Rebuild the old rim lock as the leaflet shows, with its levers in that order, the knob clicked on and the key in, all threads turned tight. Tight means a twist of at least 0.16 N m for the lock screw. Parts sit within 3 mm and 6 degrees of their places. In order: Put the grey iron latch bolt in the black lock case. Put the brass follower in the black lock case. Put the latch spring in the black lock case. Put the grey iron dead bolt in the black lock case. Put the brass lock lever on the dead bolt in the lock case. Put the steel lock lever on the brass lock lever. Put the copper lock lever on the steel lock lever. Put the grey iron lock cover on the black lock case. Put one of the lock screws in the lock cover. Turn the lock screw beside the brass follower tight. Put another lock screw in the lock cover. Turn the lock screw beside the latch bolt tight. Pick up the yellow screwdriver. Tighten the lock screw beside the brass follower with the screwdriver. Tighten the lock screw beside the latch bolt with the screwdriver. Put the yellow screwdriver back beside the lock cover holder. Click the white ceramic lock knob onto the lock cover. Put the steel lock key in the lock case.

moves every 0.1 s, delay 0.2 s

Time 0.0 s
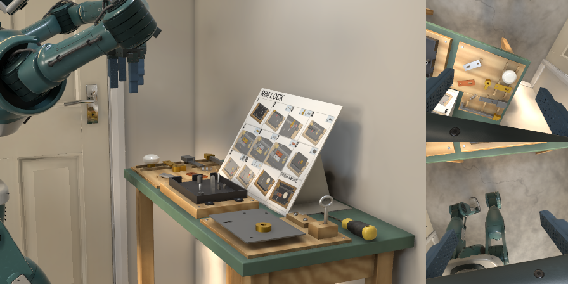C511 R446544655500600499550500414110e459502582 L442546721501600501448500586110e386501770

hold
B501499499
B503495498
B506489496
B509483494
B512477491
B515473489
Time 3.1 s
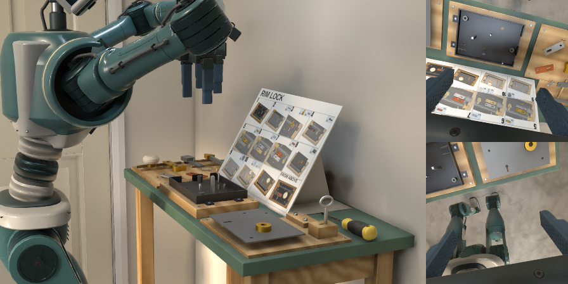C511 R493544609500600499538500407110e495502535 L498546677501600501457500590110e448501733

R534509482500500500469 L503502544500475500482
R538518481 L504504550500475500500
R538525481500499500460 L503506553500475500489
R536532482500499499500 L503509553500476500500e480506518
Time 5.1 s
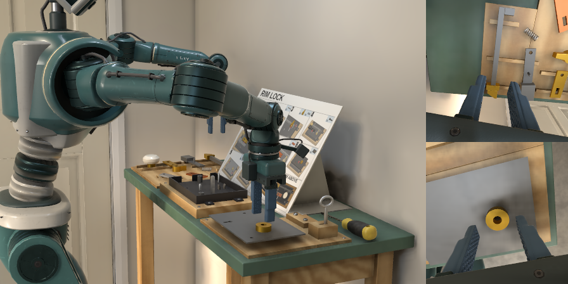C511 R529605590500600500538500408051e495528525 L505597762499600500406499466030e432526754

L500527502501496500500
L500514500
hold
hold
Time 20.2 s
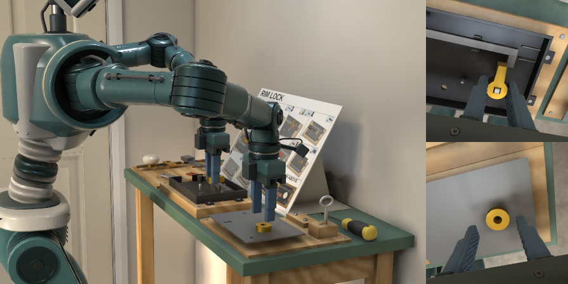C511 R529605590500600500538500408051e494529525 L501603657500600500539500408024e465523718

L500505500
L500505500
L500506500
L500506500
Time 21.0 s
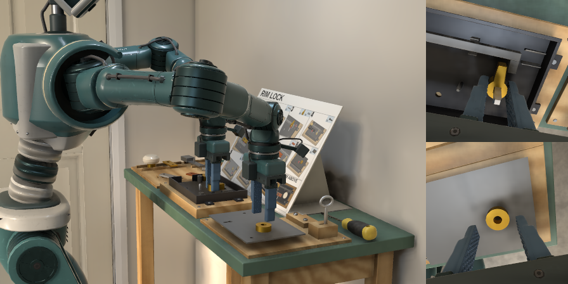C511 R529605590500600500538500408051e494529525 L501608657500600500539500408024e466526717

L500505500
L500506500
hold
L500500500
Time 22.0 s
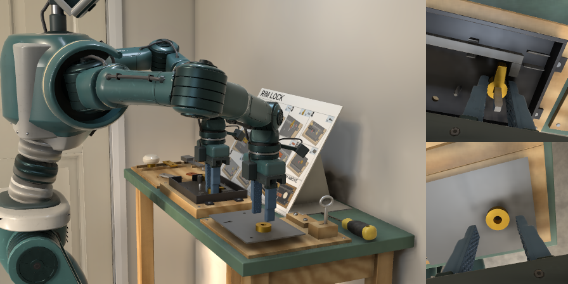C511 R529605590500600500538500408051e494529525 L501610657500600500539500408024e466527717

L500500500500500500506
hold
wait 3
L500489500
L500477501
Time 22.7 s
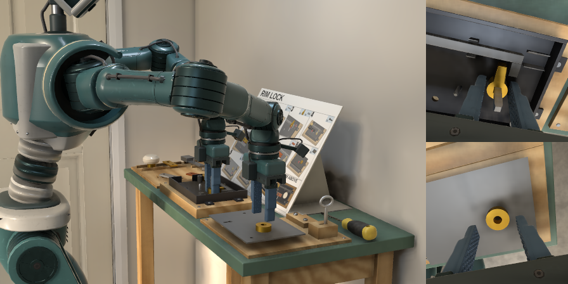C511 R529605590500600500538500408051e494529525 L501610657500600500539500408030e466527717

L500465505500502500500
L499460512501504500500
L499459525500506500500
L498461536500507500500
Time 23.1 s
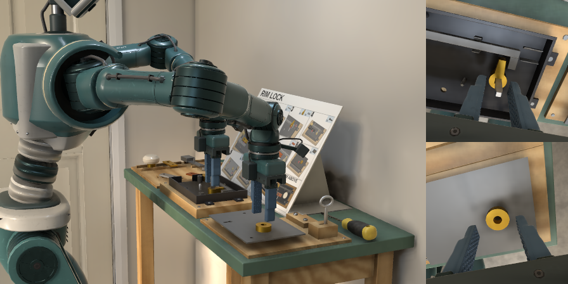C511 R529605590500600500538500408051e494529525 L501599658500600500537500407030e463520720

L498468546500508500500
L497475551500509500497
L497484554500509500500
L497489556501508500500
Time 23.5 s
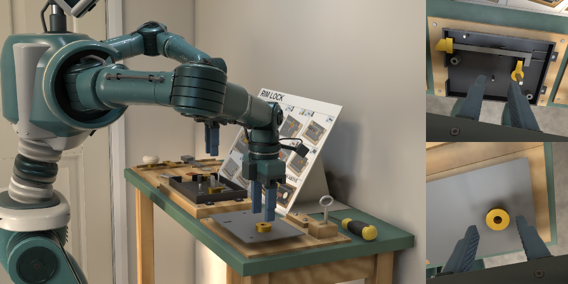C511 R529605590500600500538500408051e494529525 L500584674501600500527500404030e453514734

L497495557501508500500
L496499557500508501500e471503524
L496505557500508501500e471505522
L497509556500508500500
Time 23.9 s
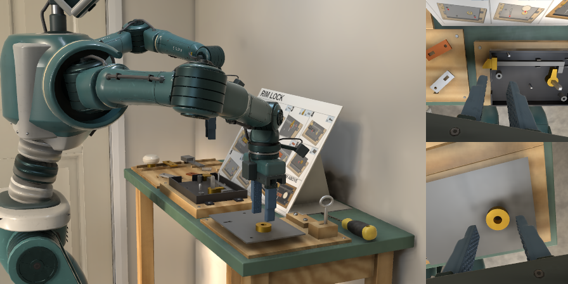C511 R529605590500600500538500408051e494529525 L499580700500600500514500401027e440515746

L497515555501509500500
L497521554501509500497
L496528549500508500500
L497534545500507500500
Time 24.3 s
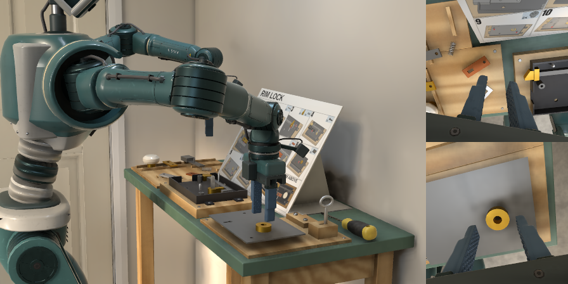C511 R529605590500600500538500408051e494529525 L498586723500600500501500400024e430520753

L498540536501507500500
L499543526501506499500
L498539515500504499500e500514501
L499529507500503500500
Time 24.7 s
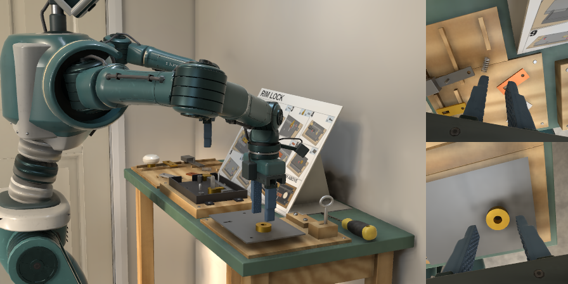C511 R529605590500600500538500408051e494529525 L498599737500600500492500400024e427528756

L500515501
hold
L500500500
hold
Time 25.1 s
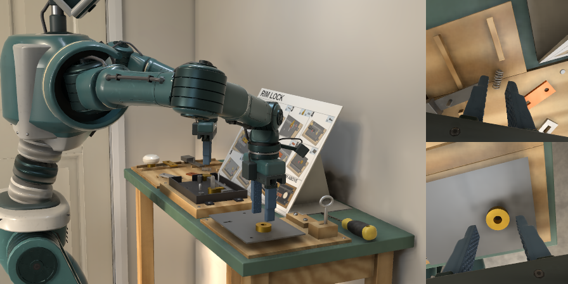C511 R529605590500600500538500408051e494529525 L497610740500600500489500401024e428531756

Re501495501 L500501500500500500494
L499504499500499500500
L499508499
L499511500
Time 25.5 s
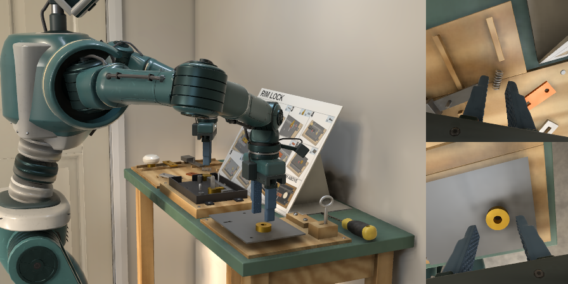C511 R529605590500600500539500408051e495528525 L497610740500600500489500401018e428530755

L500509500
L500506500
hold
hold
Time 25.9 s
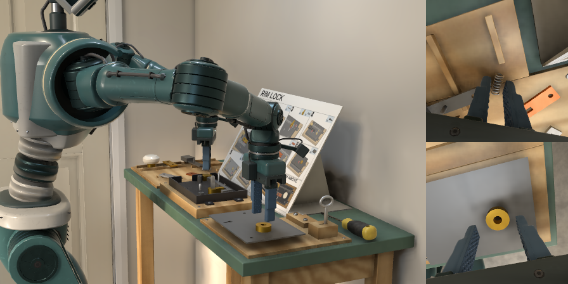C511 R529605590500600500538500408051e495528525 L497614740500600500490500401018e429532755

L500500500500500499489
hold
hold
hold
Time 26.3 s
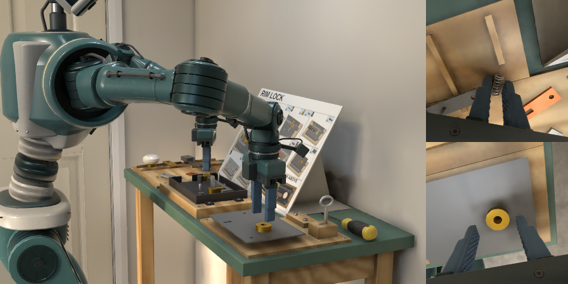C511 R529605590500600500538500408051e495528525 L497614740501600500490500401011e428532755

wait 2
L500488498500502500500
L501475495500505500500
L503464485500510500500
L505462473500515501500
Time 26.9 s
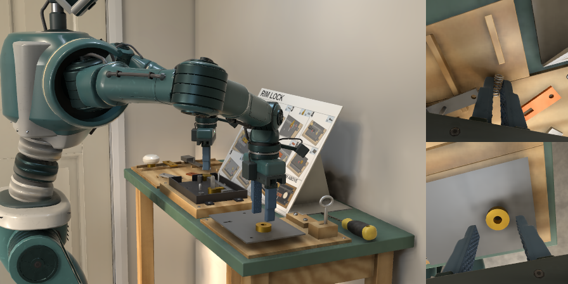C511 R529605590500600500538500408051e495528525 L497611739501600500488500401011e427530756

L507467459500518501500
L509476452500519500500e520487489
L510483447500519500500e525487485
L511488445499518500500
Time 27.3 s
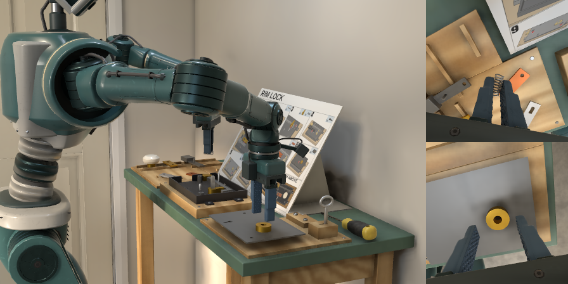C511 R529605590500600500538500408051e495528525 L499597727501600500467500406011e432524753

L511494445499517500500
L512496445499517500500
L512498444500517500500
L512500444500516500500
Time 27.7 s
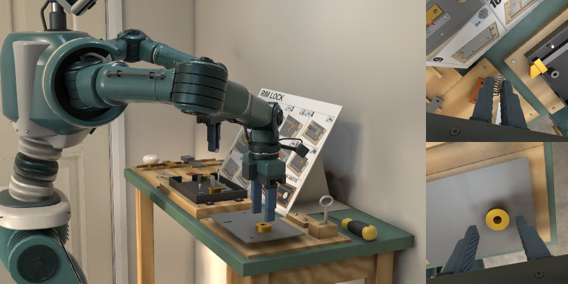C511 R529605590500600500538500408051e495528525 L503593704501600500444500417011e444522745

L513502444500516500500
L513504445499515500500
L513506445499516499500e529504462
L513508446499516499500
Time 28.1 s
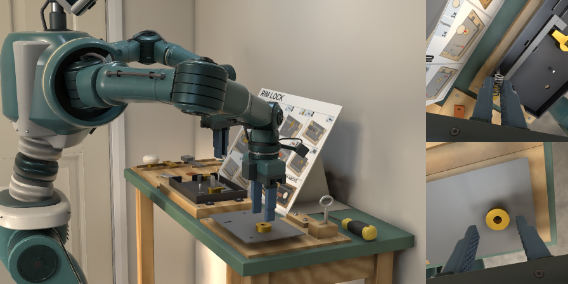C511 R529605590500600500538500408051e495528525 L509593678500600500424500435011e457523731

L512513449500516499500
L511517455500515500500
L507519469500512500500
L504518484499508499500
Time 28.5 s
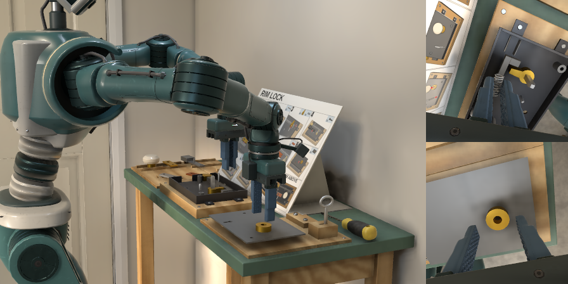C511 R529605590500600500538500408051e495527525 L513597659500600500412500452011e467527714

L502512494499504499500
hold
hold
hold
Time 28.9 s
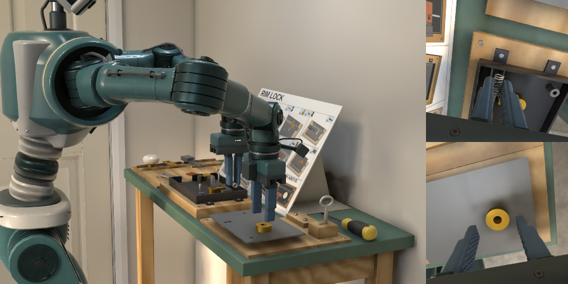C511 R529605590500600500539500408051e495527525 L514603652500600499408500461011e469530710

L500500501
hold
L500501502
L500502501
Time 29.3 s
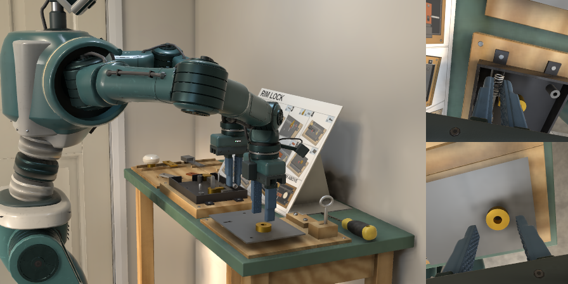C511 R529605590500600500538500408051e495527525 L514603653500600499408500461011e469530710

L500503501
L500503500
L500504500
L500504499
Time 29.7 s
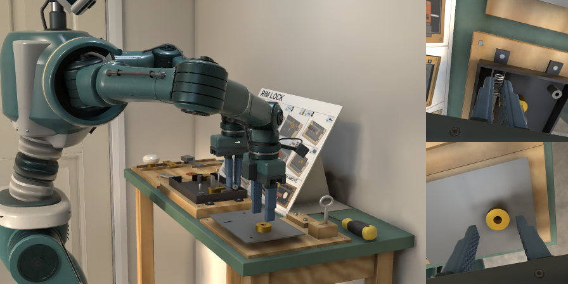C511 R529605590500600500538500408051e495527525 L514604653500600499408500461011e469531710

L501504499
L501504499
L500505500
L499506500
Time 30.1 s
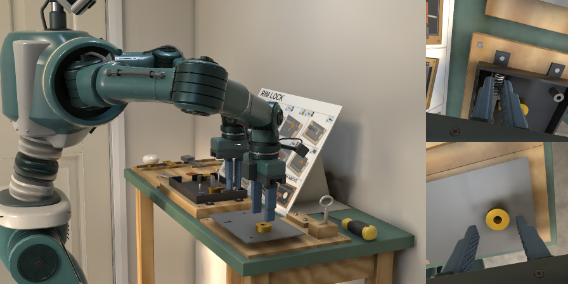C511 R529605590500600500538500408051e495527525 L515606653500600499408500461011e469532710

L500506500
L500506500
hold
L500500500
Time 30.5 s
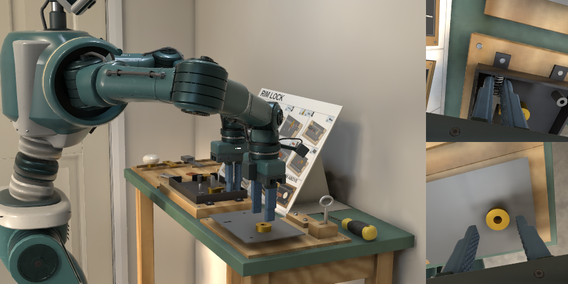C511 R529605590500600500538500408051e495527525 L515608653501600499408500461011e469533709

hold
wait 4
L500500500500500500510
L500500500500500500506
hold
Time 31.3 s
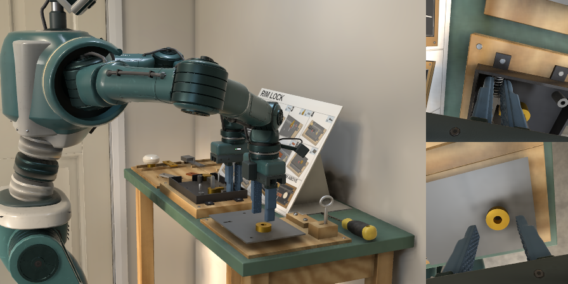C511 R529605590500600500538500408051e495527525 L515608653500600499408500461011e469533709

hold
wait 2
L499490502
L498480507500499500500
L494479523
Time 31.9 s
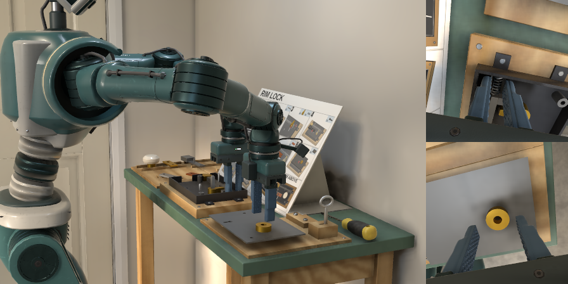C511 R529605590500600500538500408051e495527525 L514608653500600499408500461017e469532710

L490485539500498500503
L486490550
L485493554
L484496555501499501500
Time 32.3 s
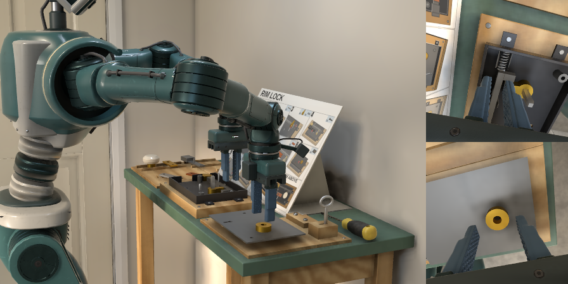C511 R529605590500600500538500408051e495527525 L512600664501600499409500459020e463527723

L485497556501498501500
L485498556
L484499557500498500504
L484500556e464496530
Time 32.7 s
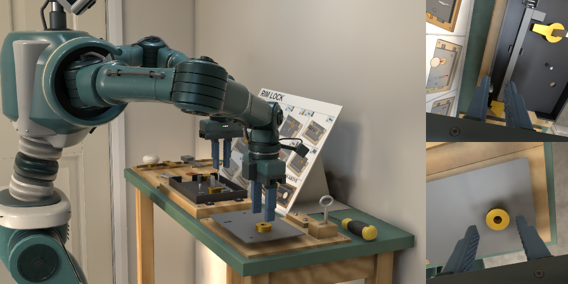C511 R529605590500600500538500408051e495527525 L506598687501600500410500457020e451526739

L484500556
L485501556501499501500
L484502556501498501500
L484503556
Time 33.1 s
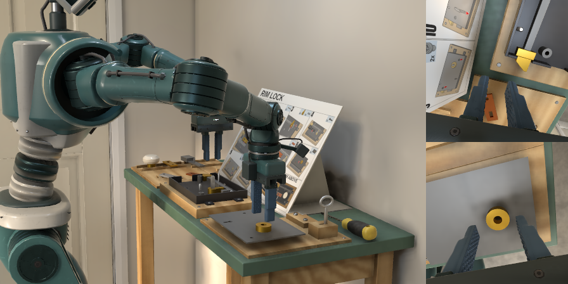C511 R529605590500600500538500408051e495528525 L499598710501600499410500456024e436525751

L484503556500499500504
L484505556500498500500e470500512
L485506555e475500509
L486508553501498500500e479504507
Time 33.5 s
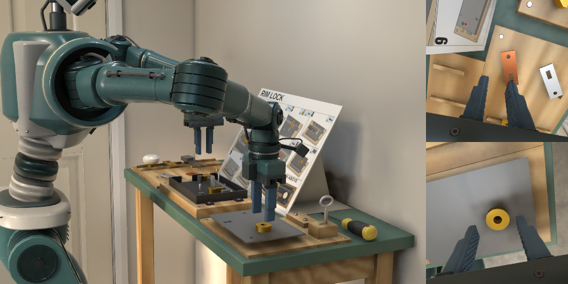C511 R529605590500600500538500408051e495528525 L493600734500600500411500454028e422527758

L486510549
L489512538
L493512524501499500503
L497509511
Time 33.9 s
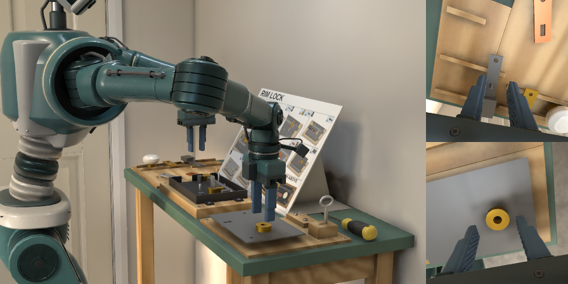C511 R529605590500600500539500408051e495527525 L487603755500600500412500452028e415529760

hold
hold
hold
hold
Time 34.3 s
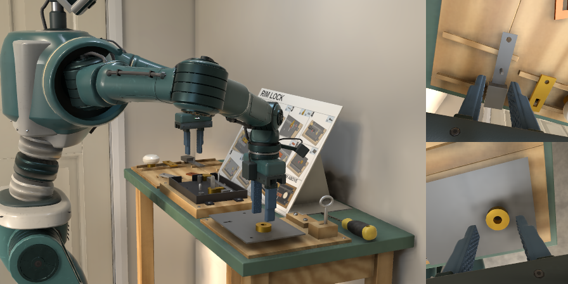C511 R529605590500600500538500408051e495527525 L486606760500600501413501451031e414530760

hold
L499504499499499500500
L497508498499498500500
L497512498
L499512499
L500512500
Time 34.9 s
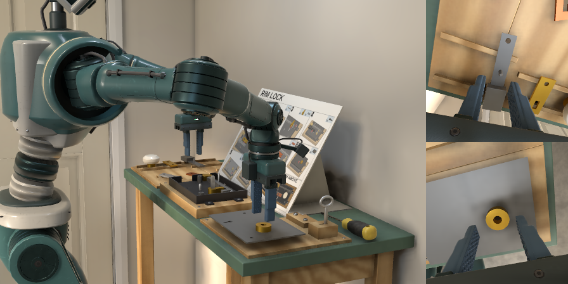C511 R529605590500600500538500408051e495527525 L486608759500600500414500450031e414531760

L500511500
hold
L500502500
hold
